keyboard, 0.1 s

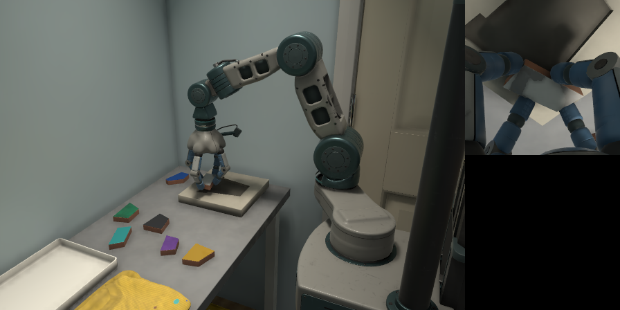R -82 515 1057, 1 100 -1, -44 0 -90, 63, tips 0 -41 157, 25 0 156, 0 42 158, -26 0 155. Camera 579, -1 38 92, 100 2 0

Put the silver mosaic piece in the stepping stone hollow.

> d4 f2 w15 e3 x14
